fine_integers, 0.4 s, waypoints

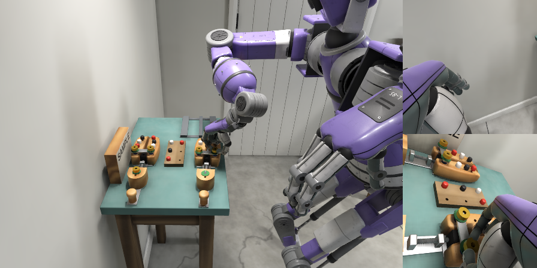R 399 -32 51, -1 1 -100, 78 -62 -1, 5, tips 18 32 106, 18 61 107, 6 44 65, -10 42 57. L 269 441 332, -1 0 -100, -98 -18 0, 96, tips 15 12 123, 21 -106 124, 4 -106 125, -13 -107 122. Base. Camera 438 709 573, 1 -85 -52, -100 -1 0
39918,-3163,5064,-28153,-13638,4,507,1757,3206,10605,1817,6056,10744,616,4370,6466,-1041,4185,5704,26897,44102,33211,24081,-20143,-82,9600,1505,1202,12308,2108,-10567,12423,399,-10620,12530,-1252,-10691,12154,0,0,0

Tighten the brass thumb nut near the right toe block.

39873,-3027,5095,-31367,358,-79,0,1822,4077,10165,2017,4967,10217,671,4471,6284,-1042,4330,5564,26927,44081,33200,24074,-20140,-62,9600,1505,1202,12308,2108,-10567,12423,399,-10620,12530,-1252,-10691,12154,1,13,0
